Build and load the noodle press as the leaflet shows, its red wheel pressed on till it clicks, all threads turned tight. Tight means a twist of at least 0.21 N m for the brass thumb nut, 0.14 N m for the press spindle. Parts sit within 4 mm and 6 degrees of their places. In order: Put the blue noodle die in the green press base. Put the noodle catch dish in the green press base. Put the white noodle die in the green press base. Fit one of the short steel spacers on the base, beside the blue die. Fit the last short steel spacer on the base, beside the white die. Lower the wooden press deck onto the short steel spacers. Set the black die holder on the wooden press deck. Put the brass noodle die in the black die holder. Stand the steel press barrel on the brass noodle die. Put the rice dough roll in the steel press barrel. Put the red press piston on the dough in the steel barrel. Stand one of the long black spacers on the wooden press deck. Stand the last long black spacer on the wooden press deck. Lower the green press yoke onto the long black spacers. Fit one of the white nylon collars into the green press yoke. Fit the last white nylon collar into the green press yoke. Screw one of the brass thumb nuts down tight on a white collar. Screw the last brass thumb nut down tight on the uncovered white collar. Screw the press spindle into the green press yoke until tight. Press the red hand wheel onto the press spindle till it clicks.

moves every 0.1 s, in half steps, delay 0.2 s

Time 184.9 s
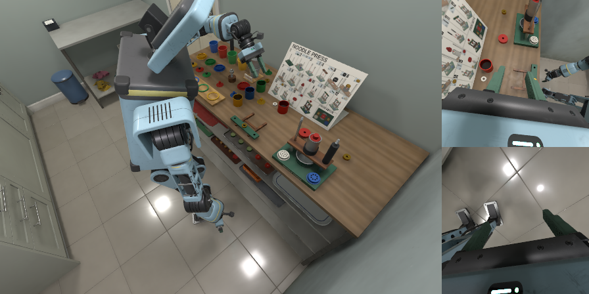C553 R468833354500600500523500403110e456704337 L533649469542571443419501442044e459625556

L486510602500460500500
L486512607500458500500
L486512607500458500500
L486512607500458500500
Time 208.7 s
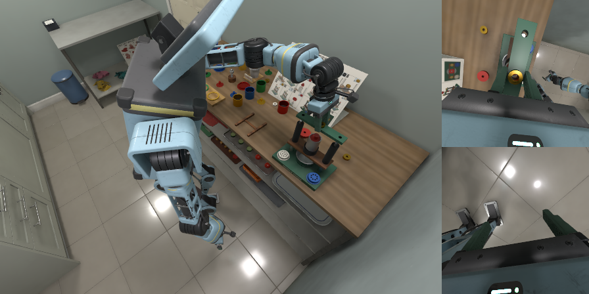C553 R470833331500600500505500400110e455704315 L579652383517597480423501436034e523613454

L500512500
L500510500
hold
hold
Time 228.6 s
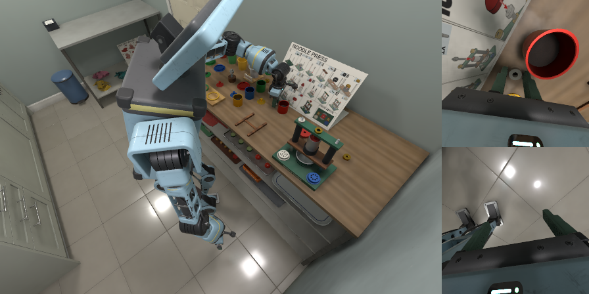C553 R470833331500600500505500400110e455704316 L561712485501600501448501415033e498639527

L500500500500500500497
hold
L500500500500500500497
hold
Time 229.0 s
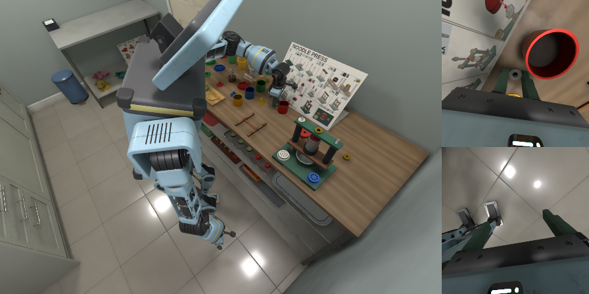C553 R470833331500600500505500400110e455704316 L561712485501600501448501415027e498639527

L500500500500500500497
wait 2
L500496500
L500476500
L500454500
L500438500
L499428498e498464508
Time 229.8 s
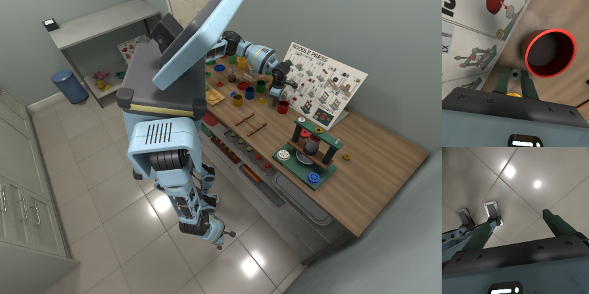C553 R470833331500600500505500400110e455704316 L561710485501600501448501415025e497638527

L500424500
L500426500
L500438500
L500456500
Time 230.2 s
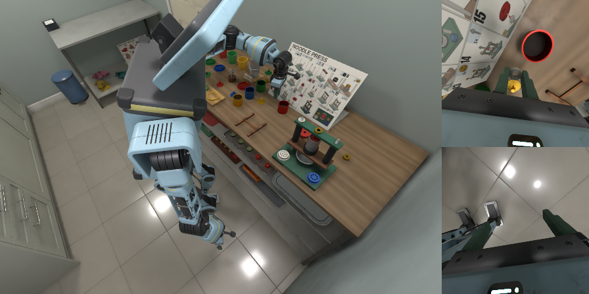C553 R469833330500600500505500400110e455704315 L560695485501600501448502415025e497631529

L500478500
L502492499
L500500500
hold
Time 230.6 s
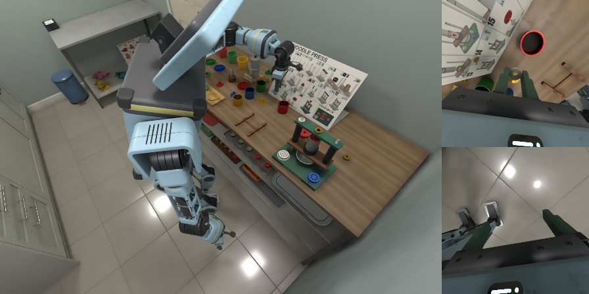C553 R470833330500600500505500400110e455704315 L560685485501600501448501415025e497627529

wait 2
B501499496
B505496486
B510491471
B515485456
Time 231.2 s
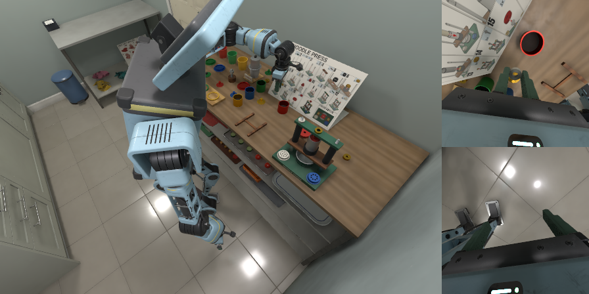C553 R469833330500600500505500400110e454704315 L561685485501600501448501415025e497627529

B519481444
B521479436
B522478432
B522478431
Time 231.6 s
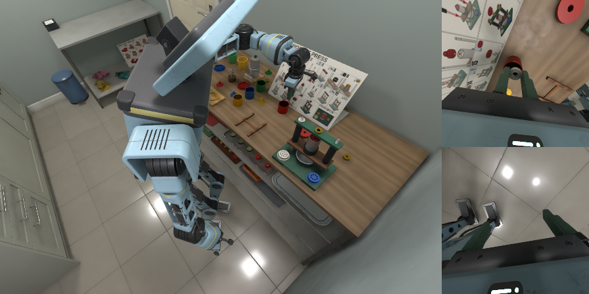C553 R466833321500600500493500400110e449704308 L576685463501600501437501422025e519627515

B522479434
B520481441
B516484451
B511488465
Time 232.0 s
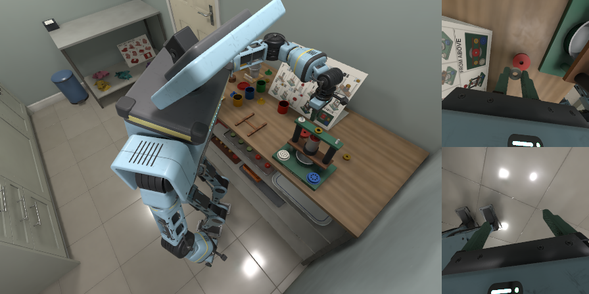C553 R458833307500600500472500404110e439704297 L596685422501600501423501437025e550627485

B506494480
hold
hold
hold
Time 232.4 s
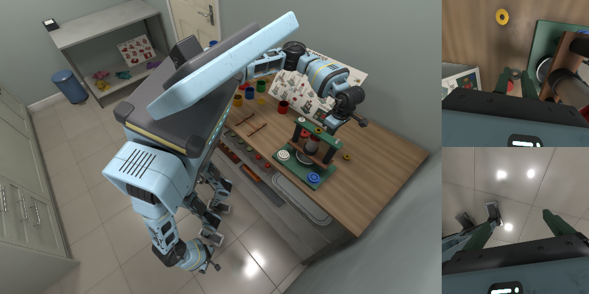C553 R453833300500600500461501408110e433704292 L602685398501600501416501446025e564627466

hold
hold
hold
hold
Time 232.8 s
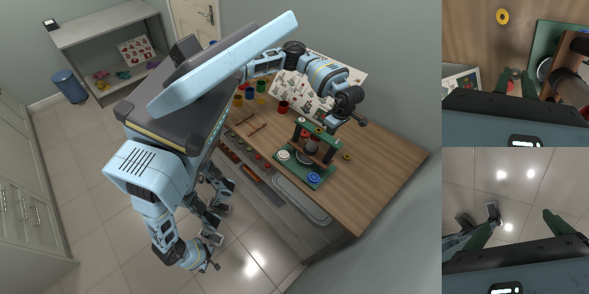C553 R453833300501600500461500408110e433704293 L602685399501600500416501446025e564627467

L500468500500498500500
L499434496
L494412485500496500500
L489406474500494500500
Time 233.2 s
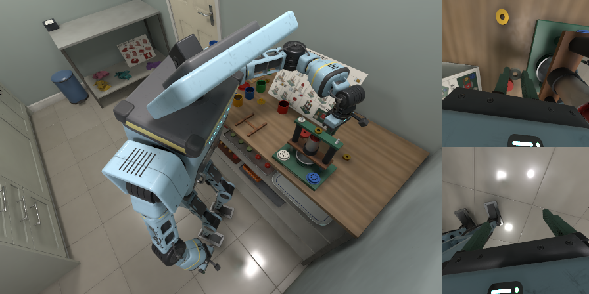C553 R453833300500600500461500408110e433704293 L602682399501600500416501446025e564626467

L486406459
L481414445500496500500
L477426431500494500500
L473436422500494500500e512460433
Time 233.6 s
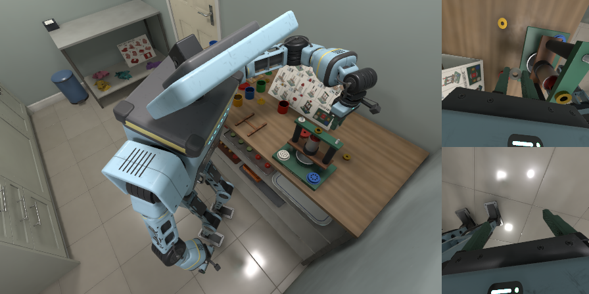C553 R453833300501600500461500408110e433704293 L600662393502600500418501443025e566619462

L470450418501496502500
L473464422500496500500
L480494443500496500500
L490516471500496500500
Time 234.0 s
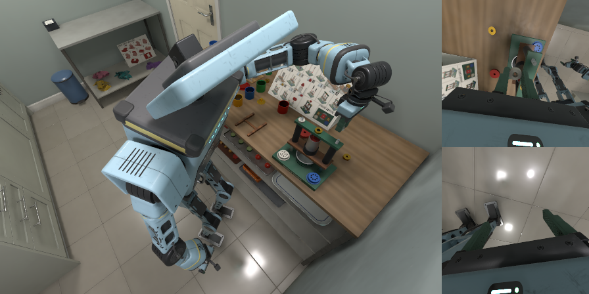C553 R453833300501600500461500408110e433704293 L594648377501600500420501440025e568611448

L498518490
hold
L500502500
hold
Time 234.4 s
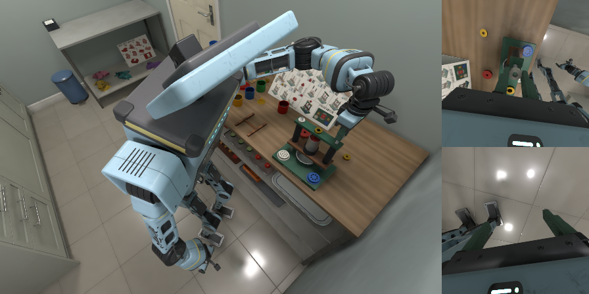C553 R453833300500600500461500408110e433704293 L591648369501600501422501438025e569610441

hold
hold
L500508500
L498518501
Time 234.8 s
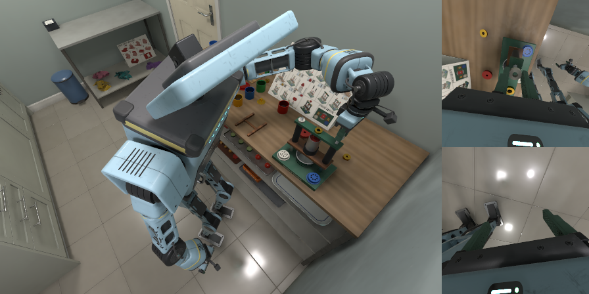C553 R453833300500600500461500408110e433704293 L591649369501600500422501438025e569611441

L499520503
L501516502
L500518500
L499524498
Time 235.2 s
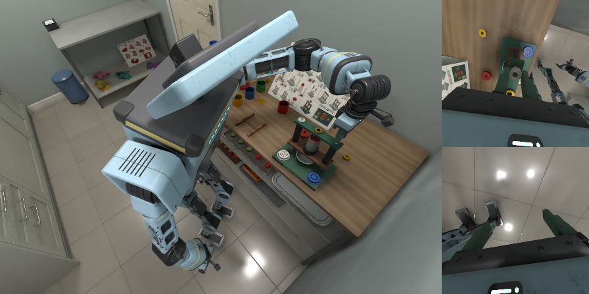C553 R453833300500600500461500408110e433704293 L591652369501600500422501438025e570612442

L500522500
L500516500
L500508500
hold
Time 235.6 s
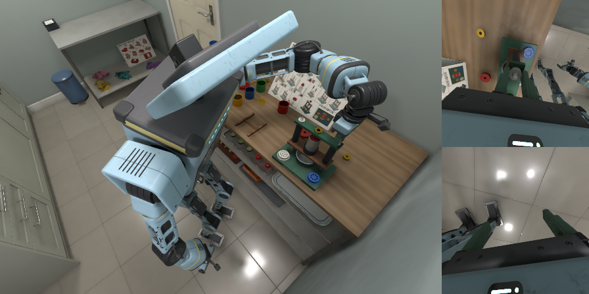C553 R453833300500600500461500408110e433704293 L591657369501600500422501438025e570614442

hold
L500502500500500500513
hold
hold
hold
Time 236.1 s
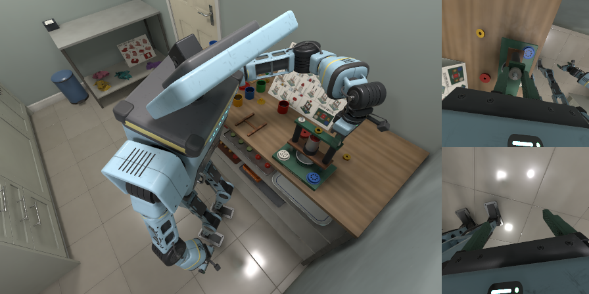C553 R453833300500600500461500408110e433704293 L591657369501600500422501438035e570615442

L500484500
L500458500
L509444503500496500500
L525448512500490500500
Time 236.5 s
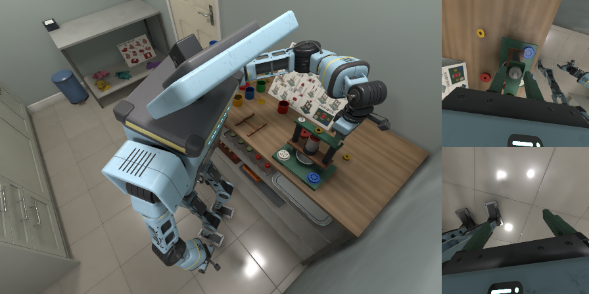C553 R453833300500600500461500408110e433704293 L591655369501600500422501438038e570614442

L545476523500486500500
L564516533500486500500
L573548539500488500500
L573558539500488500500
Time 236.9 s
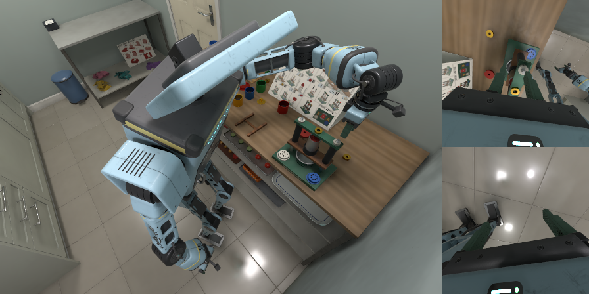C553 R453833300501600500461500408110e433704293 L598647372501600500427501432038e569610442

L571560536499488498500
L564566533499488498500
L558574531500488500500
L551580525500488500500
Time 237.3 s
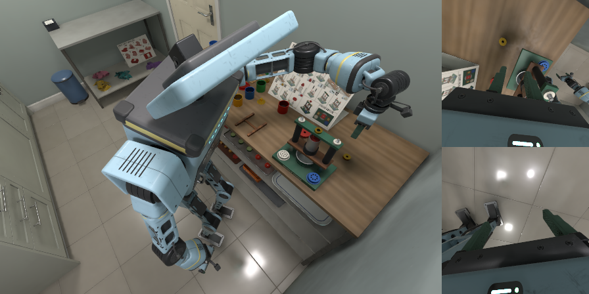C553 R453833300500600500461500408110e433704293 L614660381501600500433501425038e570616443

L544586521500488500500
L531592517499488498500
L521592510501488497500
L513590505500490500500
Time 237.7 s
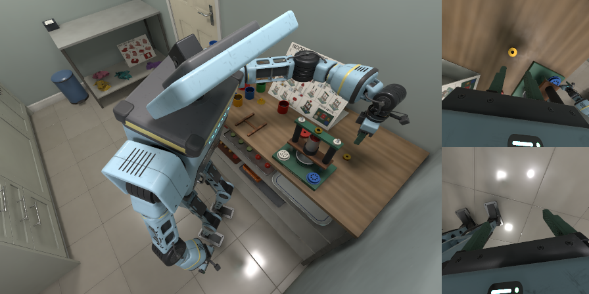C553 R453833300500600500461500408110e433704293 L625678386500600500441500419038e570624441

L507576503500492500500
L501558502500494500500
L499532498499496498500
L499514498
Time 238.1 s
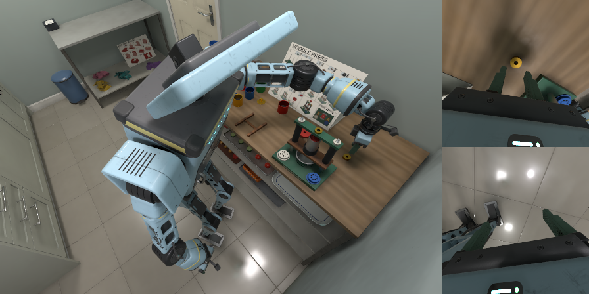C553 R453833300500600500461500408110e433704293 L628696387500600500447500415038e570633439

L500502500
hold
hold
L500516500500500500510
L500534500
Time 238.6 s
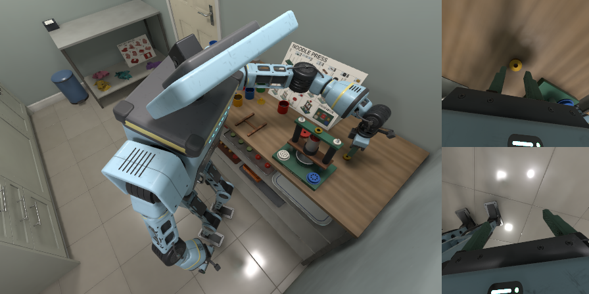C553 R453833300500600500461500408110e433704293 L627699387501600500448500415038e570635439

L500544500501500502500
L500540500
L500536500
L499528498
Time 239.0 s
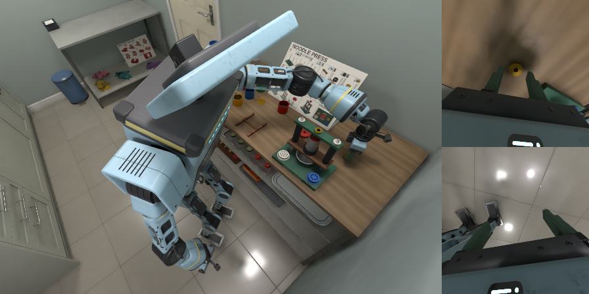C553 R453833300500600500461500408110e433704293 L627707387500600500448500415048e570638437

L499516498
hold
hold
hold
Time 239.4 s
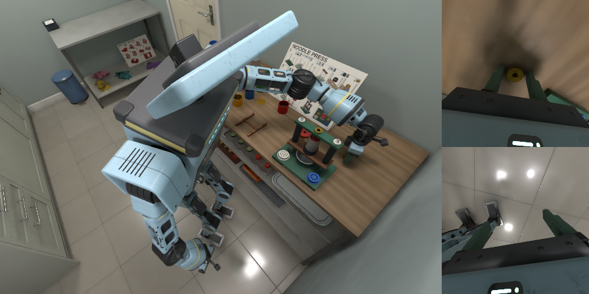C553 R453833300500600500461500408110e433704293 L627711387500600500448500415048e569641436

L501500502500500500460
L501500502500500500460
L500500500500500500462
hold
L500486500
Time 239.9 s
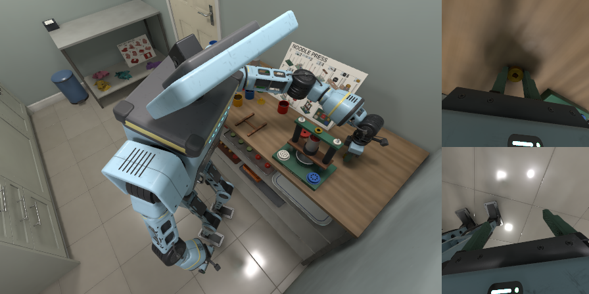C553 R453833300500600500461500408110e433704293 L627711387500600500448500415031e569641436

L500458500e505472511
L500440500
L499444498
L500464500
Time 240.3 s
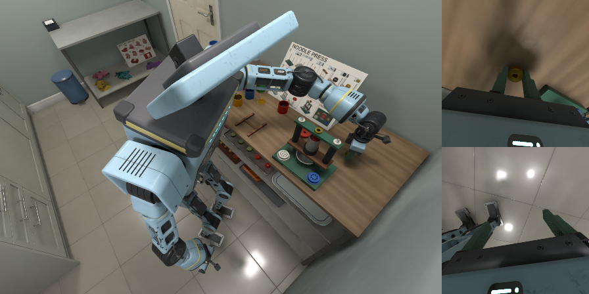C553 R453833300501600500461500408110e433704293 L628705387501600500448500415031e570639437

L500482500
hold
hold
hold
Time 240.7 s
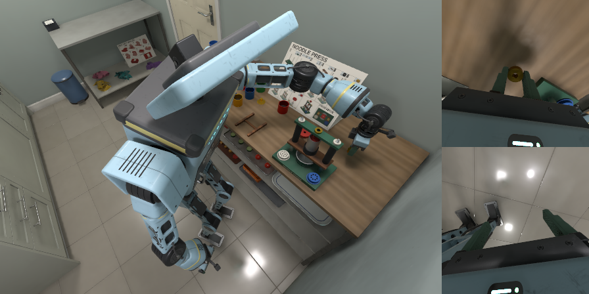C553 R453833300500600500461500408110e433704293 L627699387500600500448500415031e570634438

L495468496500476500500
L485436493500452500500
L471416486500438500500
L456414479500428500500
L449412472500424500500
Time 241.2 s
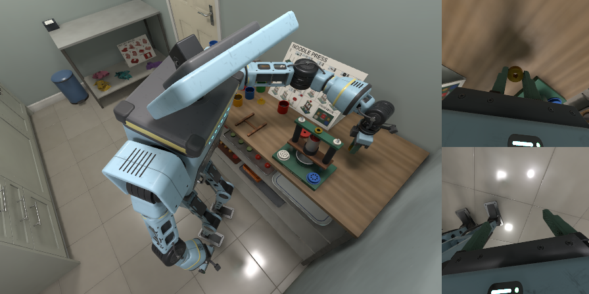C553 R453833300501600500461500408110e433704293 L626692386501600500464500407031e570631440

L445414473501424502500
L442416472501426502500
L440416469500426500500
L438418467500424500500
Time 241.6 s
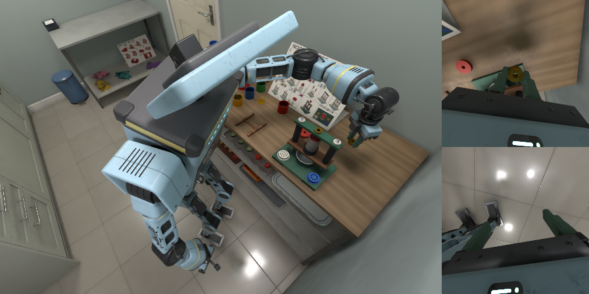C553 R453833300501600500461500408110e433704293 L615673381501600500519500402031e570623444

L438420467498422501500e497456492
L438426467498418501500e494454492
L441438471500416500500
L455468477500424500500
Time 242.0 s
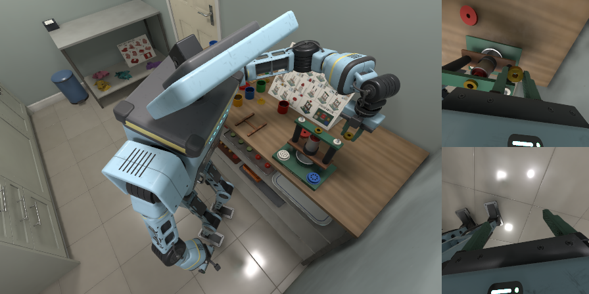C553 R453833300501600500461500408110e433704293 L601655374501600499569499428031e570614444

L474502487499440503500
L488510494499466503500
hold
hold
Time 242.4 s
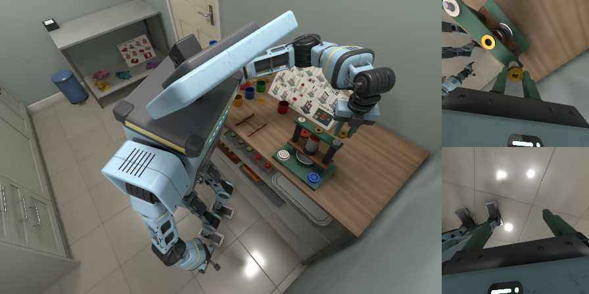C553 R453833300500600500461500408110e433704293 L591647369501600499597499475031e569609442

hold
L500508500
L500516500
L501518502
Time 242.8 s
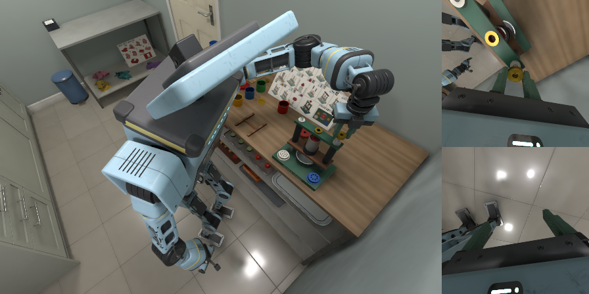C553 R453833300500600500461500408110e433704293 L591648369501600499598499480031e569609442

L501514502
L500514500
L500514500
hold
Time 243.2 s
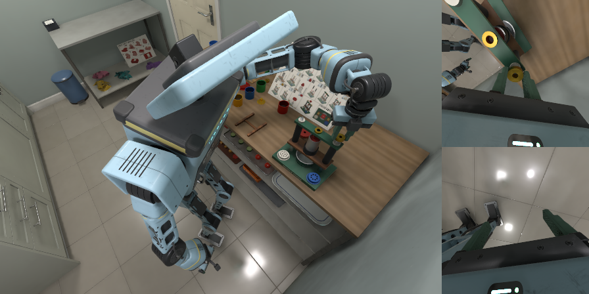C553 R453833300500600500461500408110e433704293 L591651369501600499598499480031e569611443

L500502500
hold
hold
L500502500500544500500
L500502500499590498500
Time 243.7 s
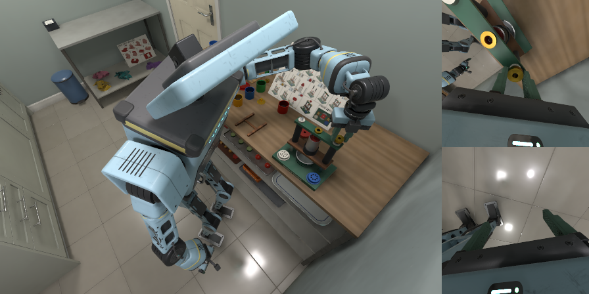C553 R453833300500600500461500408110e433704293 L591653369501600499598499480031e569611443

L500502500499606498500
L498502501499606498500
L498502501499606498500
L498502501499608498500
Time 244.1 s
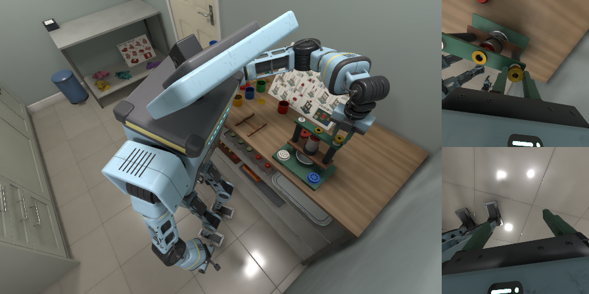C553 R453833300500600500461500408110e433704293 L591653369501600499567499426031e570613443

L498502501500608500500
L498502501500608500500e500500500
L498502501500606500500
L498502501500608500500
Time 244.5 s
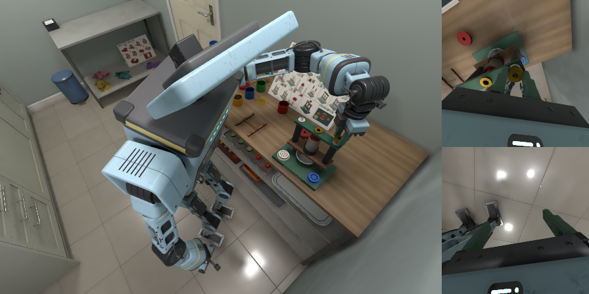C553 R453833300500600500461500408110e433704293 L591653369501600499493499400031e570614442

L498502501499608498500
L499502503499608498500
L499502503502608499500
L499502503502606499500
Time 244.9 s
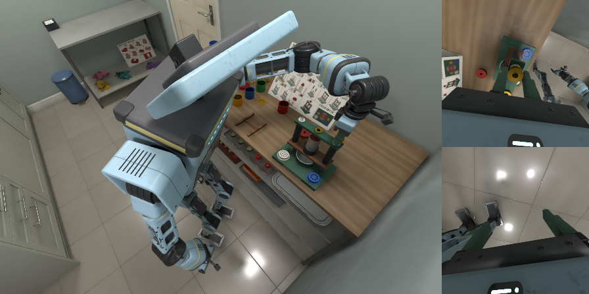C553 R453833300500600500461500408110e433704293 L591653369501600498423500436031e570615442

L499502503502606499500
L499502503502608499500
L499502503501608497500e499498503
L499502503501608497500
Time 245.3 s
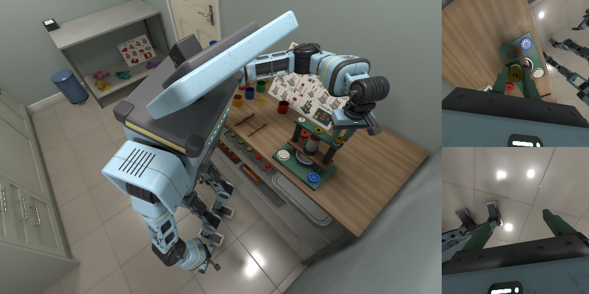C553 R453833300500600500461500408110e433704293 L591653369501600499401501511031e570616442

L499502503502606499500
L499502503500606500500
L501502502500608500500
L501502502500608500500
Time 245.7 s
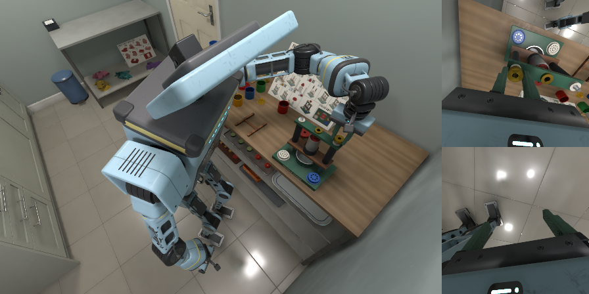C553 R453833300500600500461500408110e433704293 L591653369501600499439501580031e570616442

L501502502500606500500
L501502502499606498500
L501502502499606498500
L501502502502606499500e499498503
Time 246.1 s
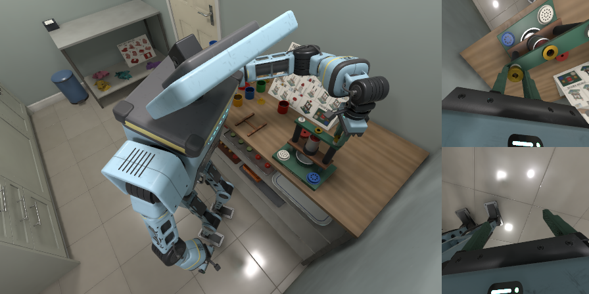C553 R453833300501600500461500408110e433704293 L591653369501600499516501599031e570618442

L501502502502606499500
L501502502500598500500
L501502502500560500500
hold
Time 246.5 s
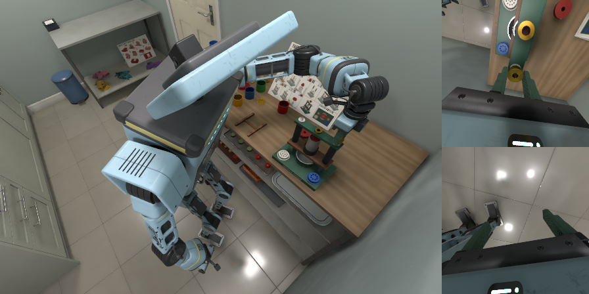C553 R453833300500600500461500408110e433704293 L591653369501600499582500557031e570618442

L500502500502504499500
hold
hold
L500502500500454500510
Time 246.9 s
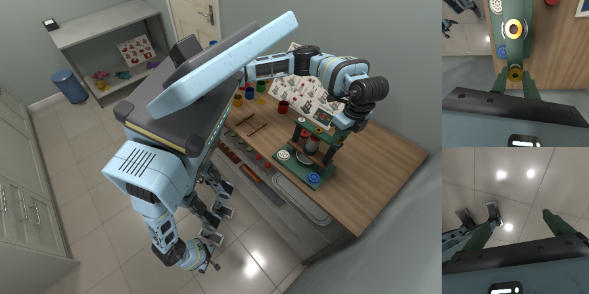C553 R453833300500600500461500408110e433704293 L591653369501600499591500541031e570618442

L500502500500408500508e497484507
L500502500500390500500e496472508
L500498500500390500500
L500500500500392500500
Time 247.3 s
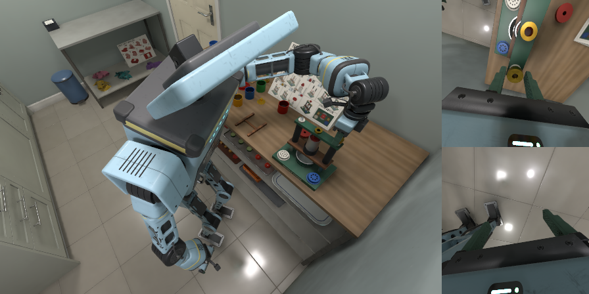C553 R453833300500600500461500408110e433704293 L591654369501600499565500576039e570617442

L500500500500392500500
L500498500500392500500
L500500500498392501500e499490503
L500500500498390501500
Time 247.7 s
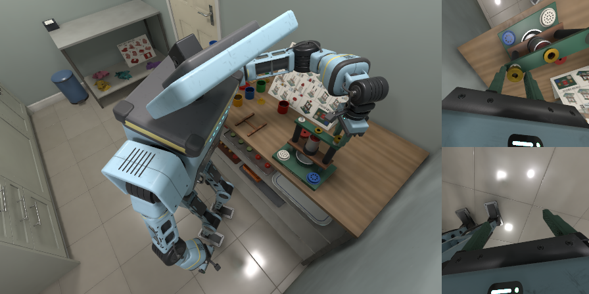C553 R453833300500600500461500408110e433704293 L591654369501600499498501600039e570614443

L500500500500392500500
L500500500500392500500
L500500500500392500500
L500500500500392500500
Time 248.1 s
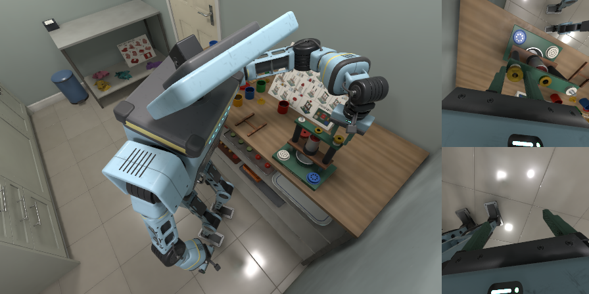C553 R453833300501600500461500408110e432704292 L591654369501600499418501558039e570613443

L500500500500392500500
L500500500498392501500e498490501
L500500500498390501500
L500500500500392500500
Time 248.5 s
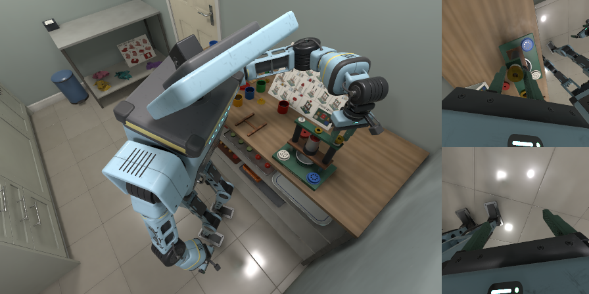C553 R453833300500600500461500408110e433704292 L591654369501600499402501479039e569612443

L500502500500392500500
L500500500500392500500
L500500500500390500500e497486502
L500498500498392501500
